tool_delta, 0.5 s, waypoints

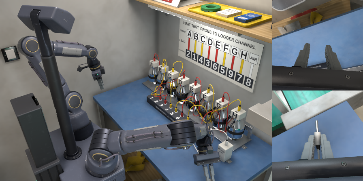R 294 983 756, 10 76 -64, -99 1 -15, 12. L -242 768 1280, 17 98 2, -13 0 99, 32. Base. Camera 1030, -3 54 84, 100 5 0

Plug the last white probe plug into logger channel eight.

R470507409489462518488 L501500500500500500500 B500500500
